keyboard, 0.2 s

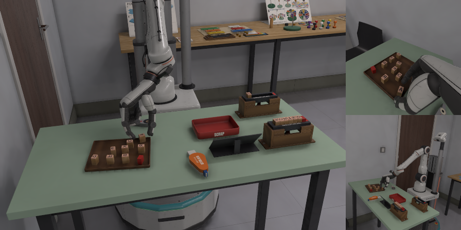R -142 572 1009, 13 92 -36, -94 0 -34, 25, tips 21 34 176, 21 99 178, 9 61 105, -14 57 94, -30 55 84. Camera 610, -2 45 89, 100 5 0

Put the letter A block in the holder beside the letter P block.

> x4 thumb -1 5 0 index 0 -4 0
